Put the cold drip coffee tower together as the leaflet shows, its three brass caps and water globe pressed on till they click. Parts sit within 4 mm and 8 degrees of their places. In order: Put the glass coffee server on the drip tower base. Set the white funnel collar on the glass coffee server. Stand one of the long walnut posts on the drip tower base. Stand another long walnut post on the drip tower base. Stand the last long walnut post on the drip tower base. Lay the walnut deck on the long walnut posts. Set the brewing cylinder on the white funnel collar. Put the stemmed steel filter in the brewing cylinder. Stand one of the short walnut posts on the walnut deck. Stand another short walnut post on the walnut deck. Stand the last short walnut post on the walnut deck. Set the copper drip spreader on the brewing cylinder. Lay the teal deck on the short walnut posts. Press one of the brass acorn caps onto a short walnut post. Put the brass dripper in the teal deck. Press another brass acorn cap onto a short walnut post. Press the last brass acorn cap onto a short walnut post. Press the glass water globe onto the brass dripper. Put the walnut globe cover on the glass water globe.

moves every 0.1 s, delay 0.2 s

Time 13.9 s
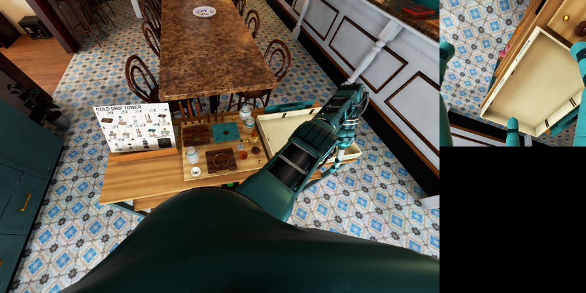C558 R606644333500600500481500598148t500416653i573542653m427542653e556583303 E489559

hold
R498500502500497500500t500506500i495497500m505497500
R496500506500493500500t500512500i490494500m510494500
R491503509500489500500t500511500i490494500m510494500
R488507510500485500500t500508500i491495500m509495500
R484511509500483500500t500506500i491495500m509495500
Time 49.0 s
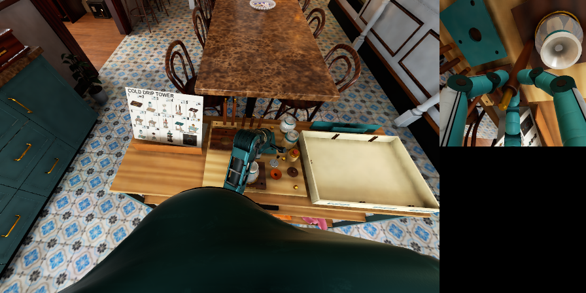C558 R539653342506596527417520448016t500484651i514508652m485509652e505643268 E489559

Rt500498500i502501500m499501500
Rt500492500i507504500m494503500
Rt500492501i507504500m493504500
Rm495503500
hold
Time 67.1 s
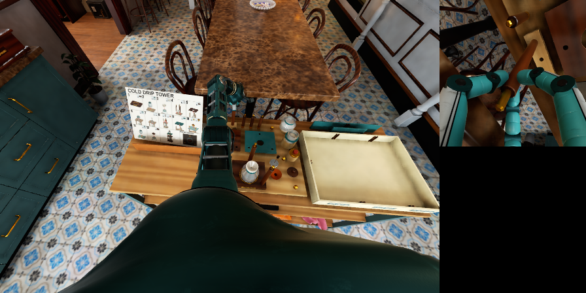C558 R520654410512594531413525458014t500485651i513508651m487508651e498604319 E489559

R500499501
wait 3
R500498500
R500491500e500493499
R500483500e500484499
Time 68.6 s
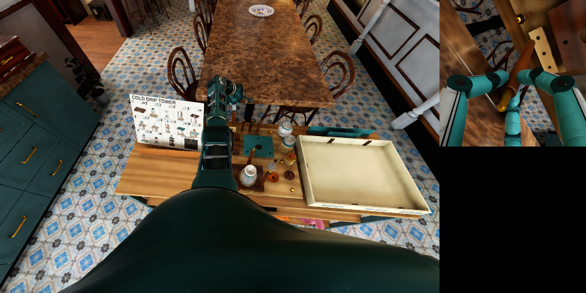C558 R520655410513594532413526458014t500485651i513507651m487508651e497604319 E489559

hold
R500496492
R500493481
R500494468499501501500
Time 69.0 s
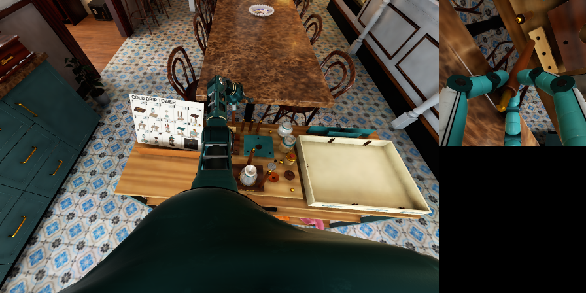C558 R520654410513594532413526458014t500485651i513507651m487508651e497604319 E489559

R500497459499502501500
R500500452499503500500
R499501448499503500500
R499502448498503500500
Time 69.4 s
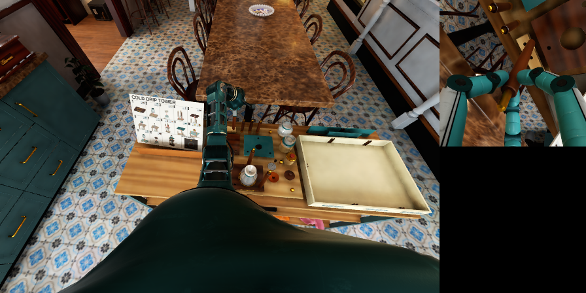C558 R520652396513594531412525459013t500485651i513507651m487508651e497617309 E489559

R500503448498504501500
R500503448498504501500
R500504447498504501500
R500504447498505500500
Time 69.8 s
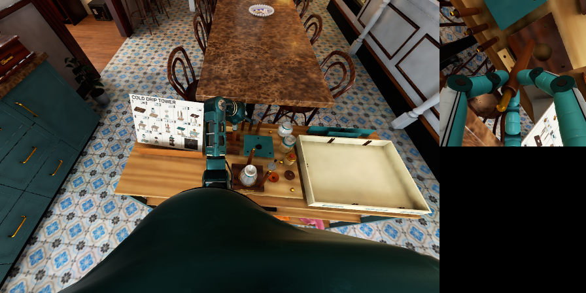C558 R520653375514595530410524464013t500485651i513507651m487508651e497630294 E489559

R500504448498505500500
R500504448498505501500
R500505448498505501500
R500505448498505501500
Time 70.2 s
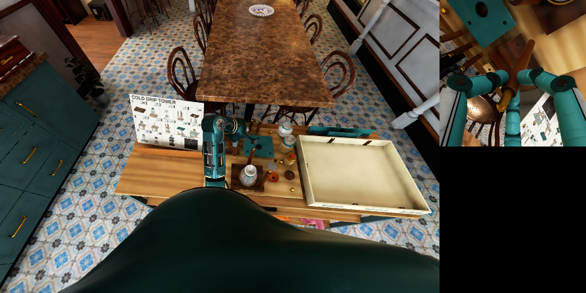C558 R520655353515595527408523469013t500485651i513507651m487508651e497639279 E489559

R500505448498505500500
R500504452498506500500
R500504457498505500500
R500504466499504501500
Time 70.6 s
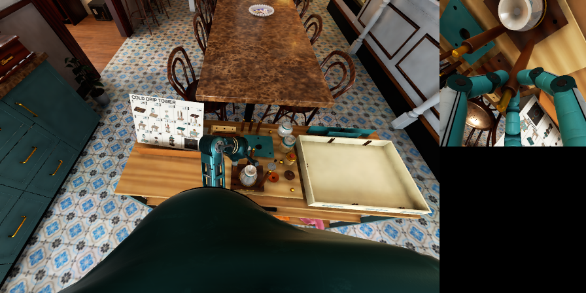C558 R520656331516596525406522475013t500485651i513507651m487508651e497644262 E489559

R500503475499503500500
R500501485499502500500
R500500494499501500500t500526483i469482475m532480473
hold
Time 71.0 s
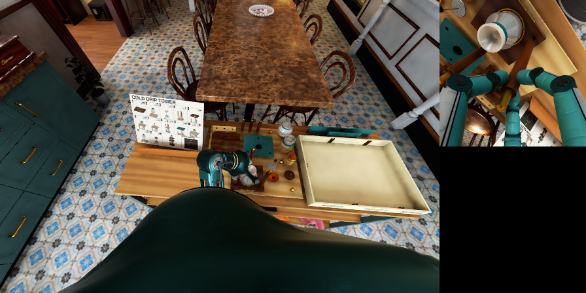C558 R520658318517596523404522480013t500485651i513507651m487508651e497646250 E489559

hold
hold
R501505500501500500500
R502510499502500501500
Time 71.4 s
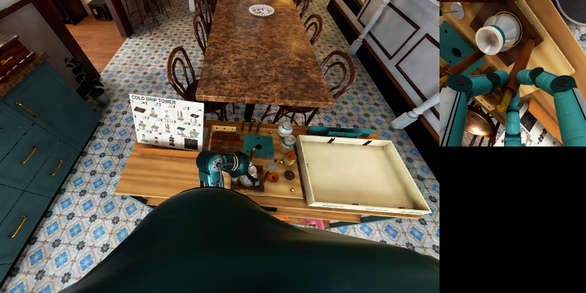C558 R520658317517596522404521480013t500485650i513507651m487508651e498646249 E489559

R501508498
hold
hold
hold
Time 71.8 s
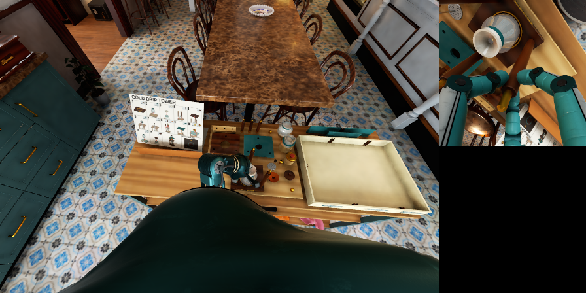C558 R520660317516596524404521481013t500485650i513507651m487508651e498646246 E489559

R500501501
R499502501
R499504500
R500505500
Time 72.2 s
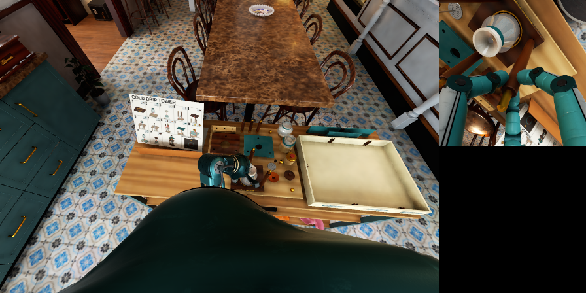C558 R520661317516596524404521481013t500485650i513507651m487508651e498646246 E489559

R500507500
R500507500
R500507500
R500506500
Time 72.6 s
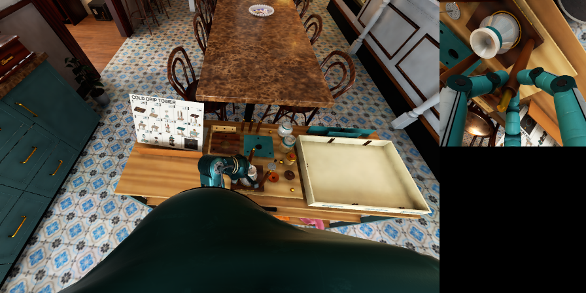C558 R520663318516596524404521481013t500485650i513507651m487508651e498646245 E489559

hold
R500501500m532480473
Rm532480473
Rm532480473
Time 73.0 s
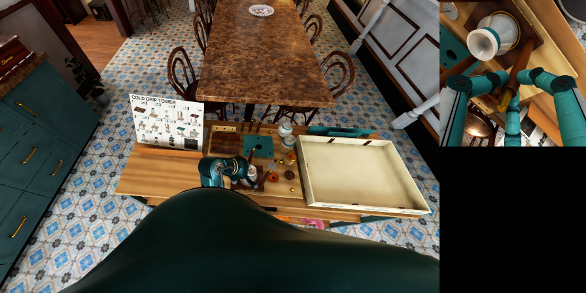C558 R520665318516596524404521481014t500485650i513508651m486508651e498646243 E489559

Rt500520488i475486483m526484481
Rt500507497i491495496m510494495
Rt500499500i501500500m500500501
Rt500499500m499500500
Rt500499499i501501499m499501499
Rt500499499i501501499m499501499
R500501500t500494500i506503500m495503500
Rt500491501i508504501m493504500
Rt500494502m495503501
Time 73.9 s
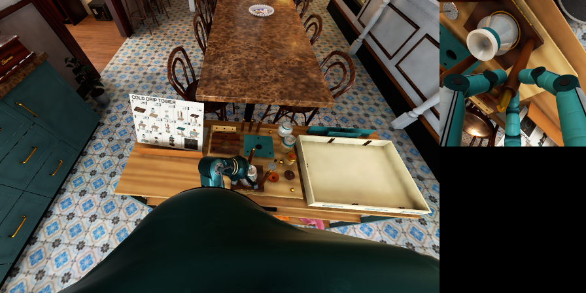C558 R520665318516596524404521481019t500482650i515509651m484509651e498646243 E489559

Ri503502501
Rt500499501m499501501
hold
hold
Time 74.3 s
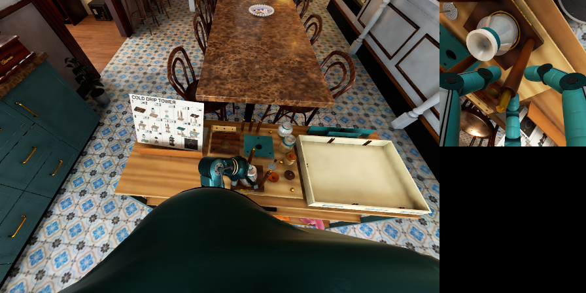C558 R520665318516596524404521481035t500474652i523513652m478513652e498646243 E489559

R500488500
R500475500
R500467500
R499467502t500497500i503501500m497502500
R494472512499497500500t500491500i507504500m492504500
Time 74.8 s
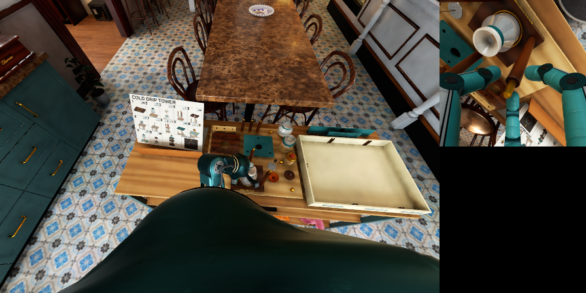C558 R520659318516596524404521481035t500474652i523513652m477513652e498646246 E489559

R488482524498493501500t500486500i512507500m488507500
R483502536496490502500t500484500i515508500m486508500
R481519543495490503500t500487500i513507500m487507500
R483531545495491503500t500492500
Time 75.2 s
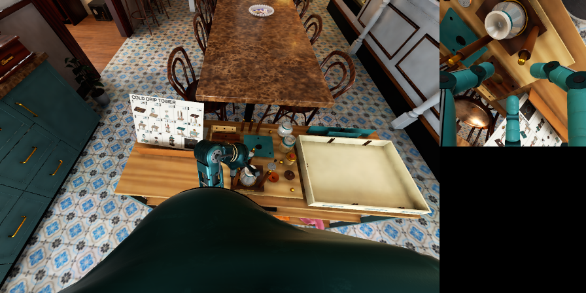C558 R517649324514596523405520474057t500462653i531518652m468518653e497645259 E489559

R486535544495492503500
R490538543495494503500
R493538542495495503500
R498540542494496503500
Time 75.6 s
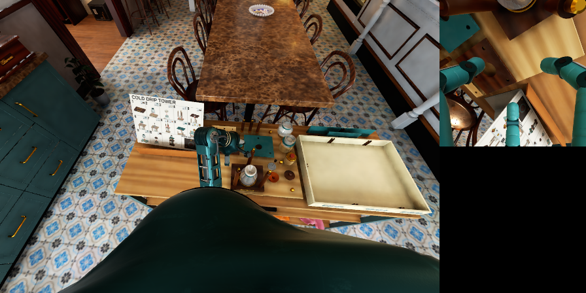C558 R510662342507598516409513461079t500452653i541524652m458524653e495643269 E489559

R502541541494498503500
R509541539495500503500
R516541537496502502500
R523537530497504502500
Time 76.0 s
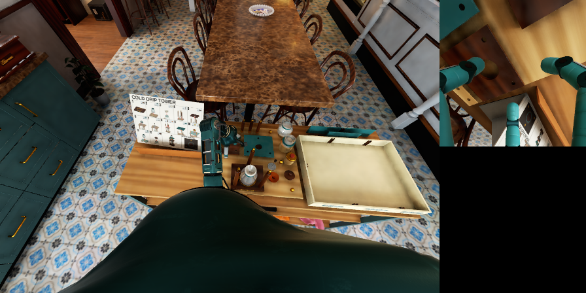C558 R509678359503600506410505456080t500452653i542524652m458524653e495638281 E489559

R527532523498505502500
R526525514499505501500
R520519507499504501500
R511511502
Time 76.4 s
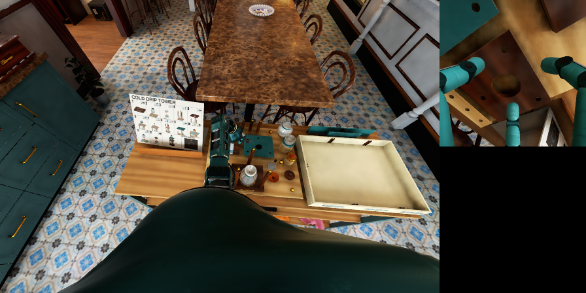C558 R518692370500600501408500461080t500452653i542524652m458524653e499629296 E489559

R503504500
hold
hold
hold
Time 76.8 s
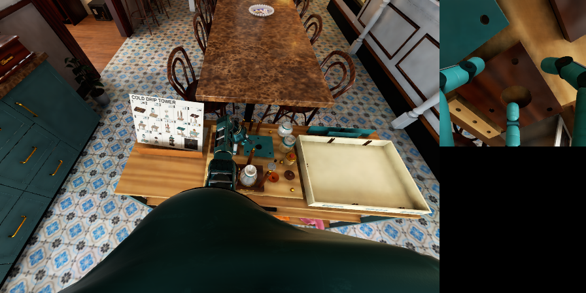C558 R522696371499600500407499463080t500452653i542524652m458524653e502625300 E489559

hold
R500501500
R500501500
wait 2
R501507501
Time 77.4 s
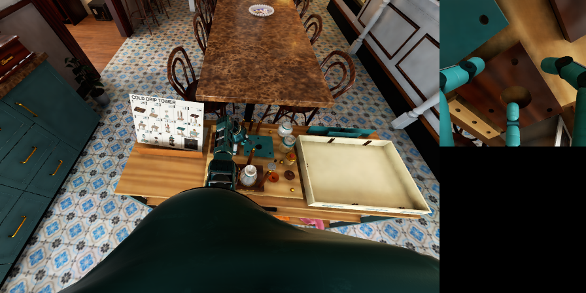C558 R522697371499600500407499463080t500452653i542524652m458524653e502625300 E489559

R502515501
R501519501
R501518500
R500516500
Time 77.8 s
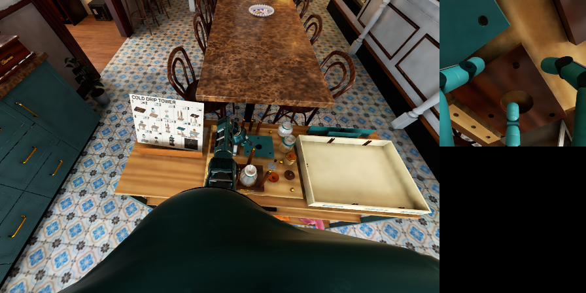C558 R523701372499600500407499463080t500452653i542524652m458524653e502624302 E489559

R500513500
R500507500
hold
hold
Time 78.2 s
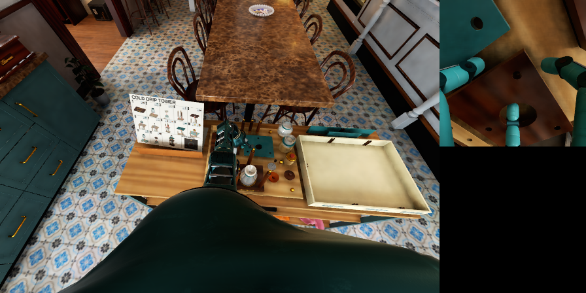C558 R523707372499600500407499463080t500452653i542524652m458524653e502621306 E489559

Rt500503500i498499500m502499500
Rt500509500i493496500m507496500
Rt500512500i490494500m510494500
Rt500512500i490494500m511494500
Rt500501499i499500500m502499499
Rt500512496i485491495m516491495
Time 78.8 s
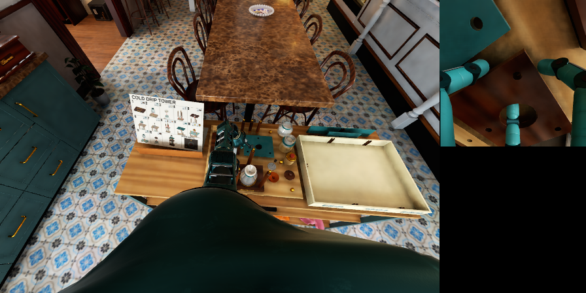C558 R523707372499600500407499463067t500459653i536521652m463522653e502620306 E489559

Rt500524491i470483487m531482487
Rt500532487i461478480m540477479
Ri463479481
hold
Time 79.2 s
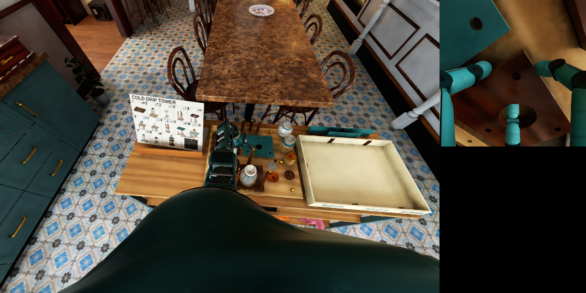C558 R523707372499600500407499463063t500462652i534520652m464521652e502620306 E489559

Ri467481483
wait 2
R500489500
R500476500
R500465500500499500500
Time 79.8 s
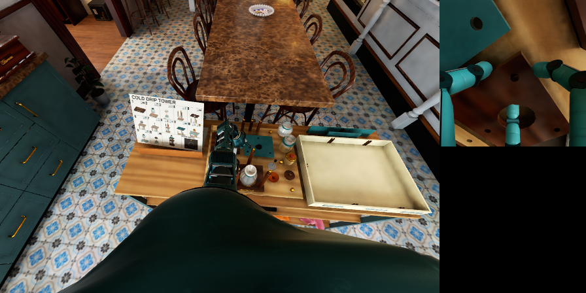C558 R523707372499600500407499463061t500462652i531518651m464521652e502620306 E489559

R500459499500498500500
R501453497500496500500
R502448496500495500500i467482483m539476480
R504446493500495500500i467482483m539476480
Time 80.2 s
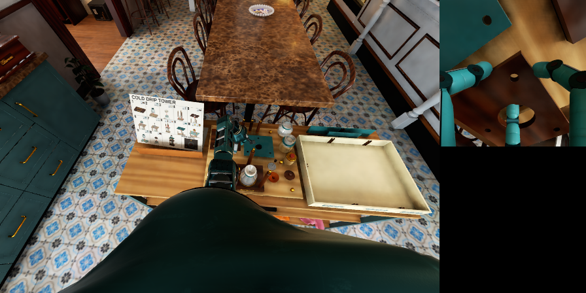C558 R523694372500600500408500462061t500462652i531518651m464521652e502626300 E489559

R506446490500495500500i467482483m539476480
R508447486500495501500i467482483m539475479
R510448483500495501500i467482483m539475479
R512452478499496501500i467482483m539475480
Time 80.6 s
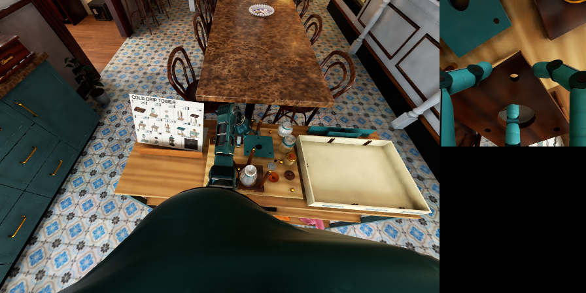C558 R524673369500600501411501455061t500462652i531518651m464521652e502629296 E489559

R515456472499497500500i467482483m538475480
R519463465i466483483m538475480
R522471460i466483483m538475479
R524480456500502501500i466483483m539475479
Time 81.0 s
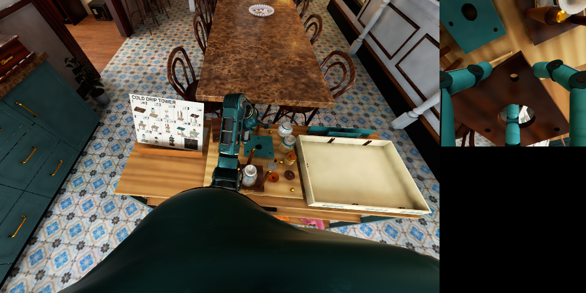C558 R529653360500600500413500450061t500462652i531518651m464521652e505629295 E489559

R525489453500504500500i466483483m538475479
R526498452499505500500i466483483m538475479
R526504452499506500500i466483483m538474479
R524509456499507501500i466483483m538474479
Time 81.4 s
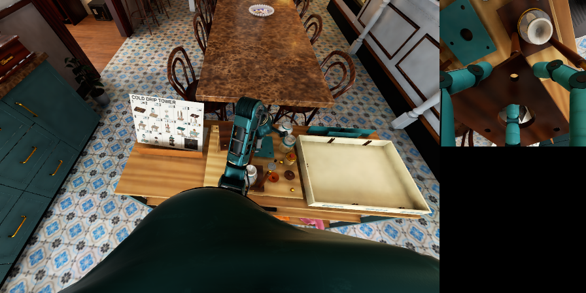C558 R538644342500600501413501452061t500462652i531518651m464521652e510633288 E489559

R521511461499507501500i467483483m538474479
R516511470499506500500i467483484m538474480
R511508479500505499500i467483484m538474479
R505505489i467484484m538474479
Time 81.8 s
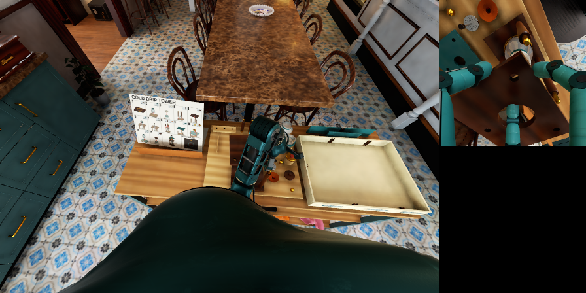C558 R548647324499600500409499459061t500462652i531518651m464521652e513638277 E489559

Ri467484484m538474479
Ri467484484m538474479
Ri467484484m538474479
R501500500500500501500i467484484m538474479
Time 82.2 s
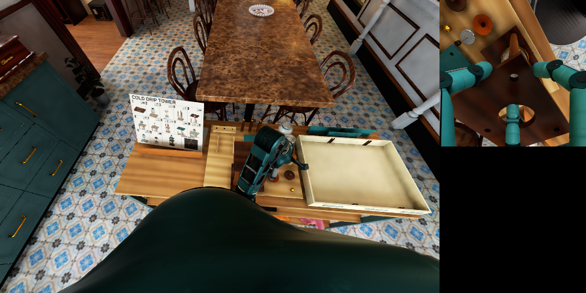C558 R551649318500600500407500464061t500462652i531518651m464521652e513640272 E489559

R501503498501501502500i467484484m538474479
R501507497502502502500i467484484m538474479
R500509498i467484485m538474479
R500509499i468485485m538474479
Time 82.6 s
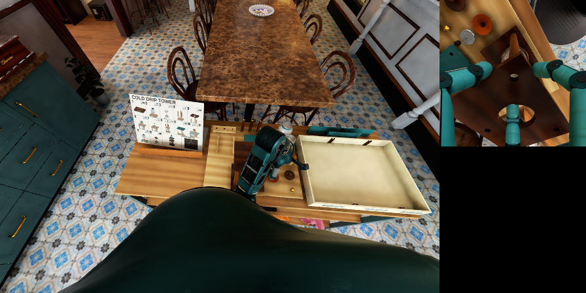C558 R551650318499600500407499464061t500462652i531518651m464521652e513640272 E489559

R500509500i468485485m538473479
R500509500i468485485m538473479
R500509500i468485485m538473479
R500508500i468485485m538473479
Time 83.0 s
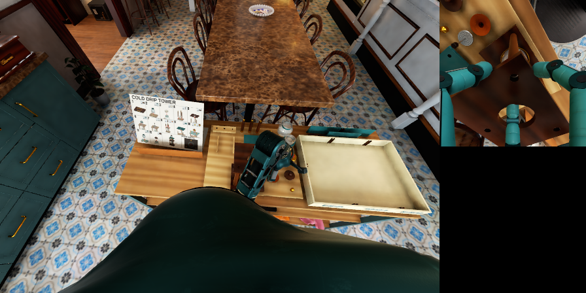C558 R551654317498600502406499465061t500462652i531518651m464521652e512641269 E489559

R500508499i468485485m538473479
R500508500i468485485m538473479
Ri468485486m537473479
Ri468485486m537473479
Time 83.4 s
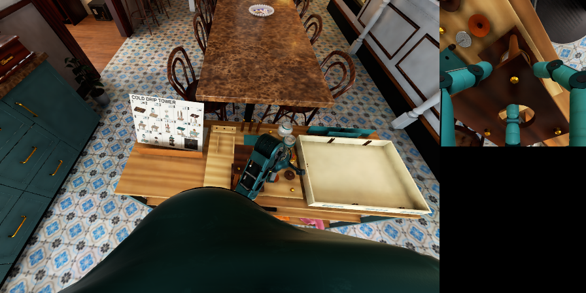C558 R551658317498600502406499465061t500462652i531518651m464521652e510642266 E489559

Ri468486486m538473479
Ri468486486m538473479
Rt499531488i469486486m537473479
Rt499531488i469486486m537473479
Rt499531488i469486486m537473479
R499499499t499531488i469486486m537473479
Rt499531488i469486486m537473479
Rt499531488i469486487m537473479
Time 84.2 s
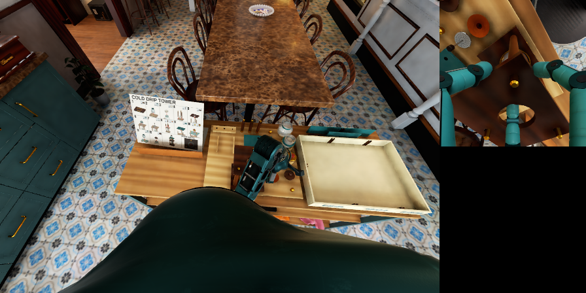C558 R551659317498600502406499465061t500462652i531518651m464521652e510643266 E489559

Rt499531488i469487487m537472479
Rt499531488i469487487m537472479
R500500500t500516495i484493495m520485493
Rt500501500i499500500m501500500
Rt500499500i501500500m499500500
Rt500499500i501501500m499500500
Rt500499500i501501500m499500500
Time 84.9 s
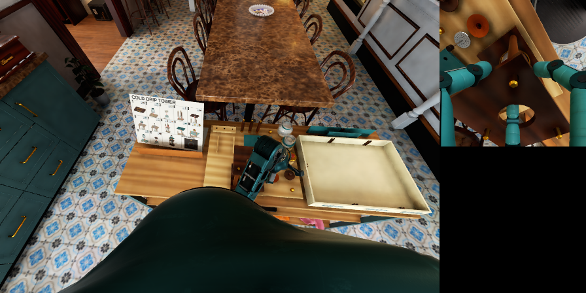C558 R551659317498600502406499465065t500460652i533519652m462522653e510643265 E489559

Rt500498500i502501500m499501500
Rt500494500i506503500m496502500
Rt500494500i506503501
Rm498501500
Rm501499500
Ri501501500
